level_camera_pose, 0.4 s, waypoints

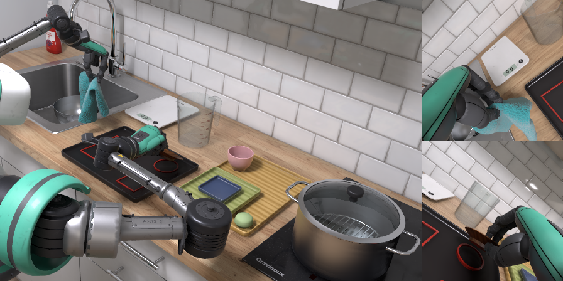R -91 703 1198, 37 77 52, 44 -64 63, 0, tips 16 42 122, 24 57 124, 7 55 124, -10 43 56, -22 41 51. L -299 594 1418, 0 100 0, -72 0 -70, 2, tips 9 -34 124, 23 -49 125, 5 -54 125, -10 -43 56, -22 -42 51. Base. Camera 779, 4 48 88, 100 -8 0
R477676549537577552544436563000t500500500i500500500m500500500r500500500l500500500 L425649605500600500428500430002t500500500i500500500m500500500r500500500l500500500 B500500500

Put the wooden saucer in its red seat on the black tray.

R478682550537577552544436563000t499513495i499493497m499490495r500499500 L425649605500600500428500430000t508476492i497509496m500512494l500500501
